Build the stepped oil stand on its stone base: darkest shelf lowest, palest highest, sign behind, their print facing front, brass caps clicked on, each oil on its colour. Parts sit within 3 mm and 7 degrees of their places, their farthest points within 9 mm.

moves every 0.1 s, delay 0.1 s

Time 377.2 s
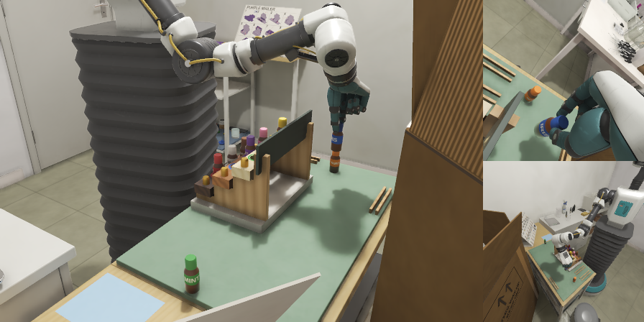C525 R557578469501600499557500582006t515531624i516560626m507544565r490541558l479541553e478546483

R466453476m500501498r499501499l500501499
R460459474500498500500
R455465475500497500500
R449474477500496501500
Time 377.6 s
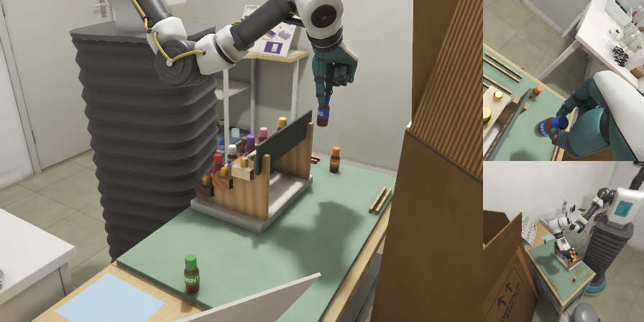C525 R545560459501600499555500583006t515531624i516560626m507545563r490542556l478542551e470545469

R444481479501495501500
R442492484501495501500
R441502489501495500500
R444513496501494500500
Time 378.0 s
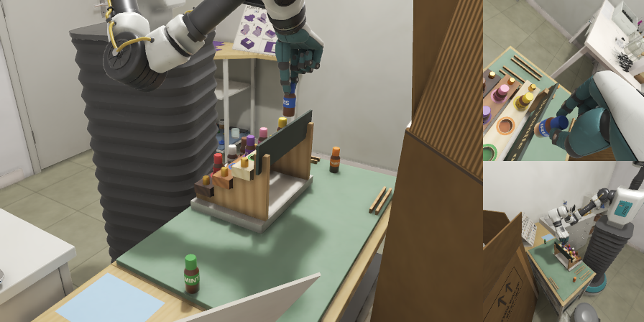C525 R524553451500600499550501587006t515531624i516560626m507545563r490542556l478542551e447539449

R448526502501494500500
R458538506501493500500
R470548506500493501500
R483548505500492500500
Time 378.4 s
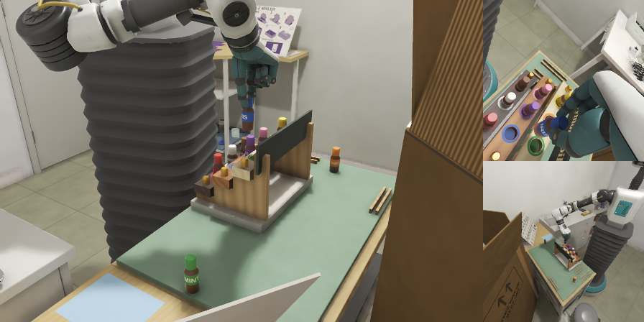C525 R504562451500600500543500591006t515531624i516560626m507545563r490542556l478542551e418523437

R493541503500493500500
R498527502500495500500
R500513501
hold
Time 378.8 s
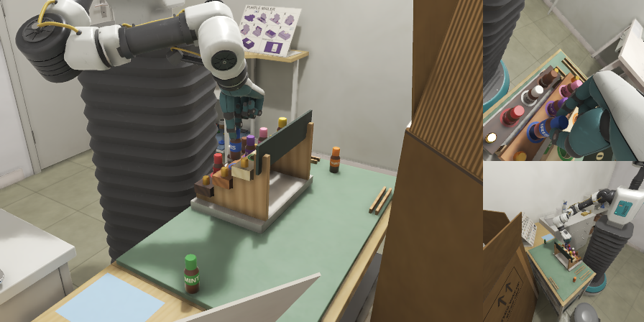C525 R499578452500600500534500594006t515531624i516560626m507545563r490542556l478542551e416532443

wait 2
R501498501
hold
R501500501
R502504501
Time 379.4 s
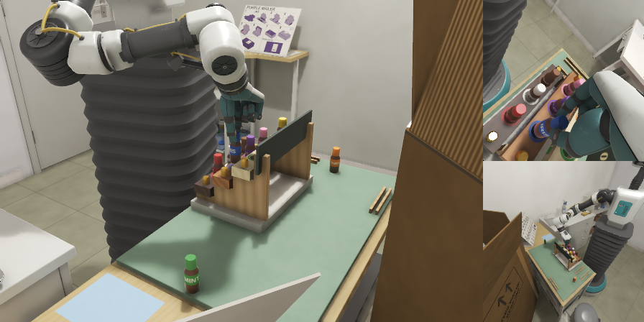C525 R499579452500600500534500594006t515531624i516560626m507545563r490542556l478542551e417534444

R503507501
R503508502
R501508501
R500508501
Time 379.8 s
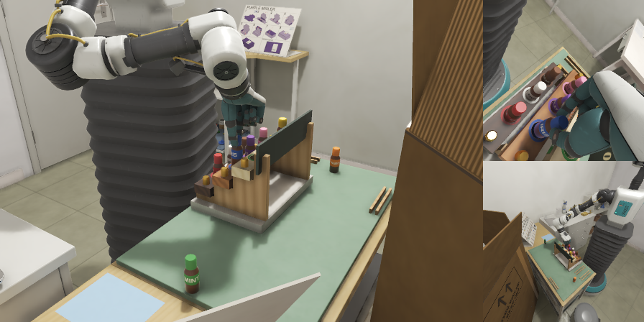C525 R500582452500600500534500594006t515531624i516560626m507545563r490542556l478542551e418537446

R500508501
R500507501
R500505501
R500503501
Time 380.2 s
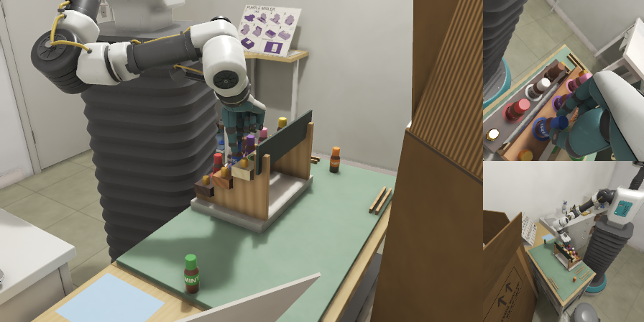C525 R500586452500600500534500594006t515531624i516560626m507545563r490542556l478542551e418539449

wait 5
R501499501
hold
hold
R501499501
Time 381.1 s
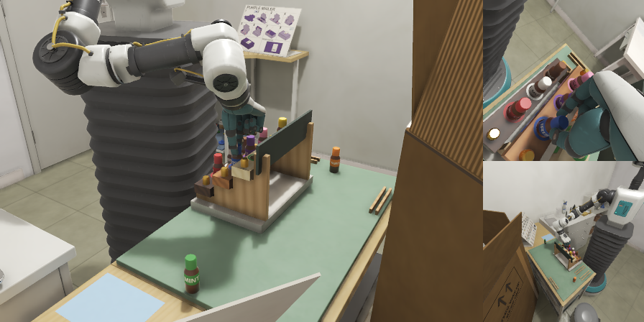C525 R500587452500600500534500594006t515531624i516560626m507545563r490542556l478542551e419540449

hold
hold
Rt501506499i501494498
Rt500501500i500499500
Rt500498500i500502500
